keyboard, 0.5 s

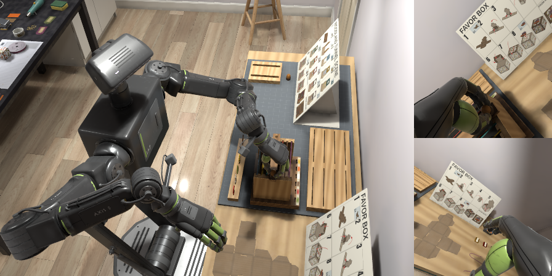R -84 949 538, 0 100 0, 96 0 -27, 96, tips 15 -12 123, 21 106 124, 4 106 125, -13 107 122, -28 104 102. L 145 1145 873, -5 100 2, -93 -5 37, 11, tips 14 -33 124, 25 -59 125, 6 -60 125, -10 -43 56, -22 -42 51. Base. Camera 1332, -5 74 67, 100 7 0

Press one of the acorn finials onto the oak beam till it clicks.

L> z15 thumb -1 21 5 index 2 -17 3 middle 0 -15 3 ring 0 2 4 little 0 1 3
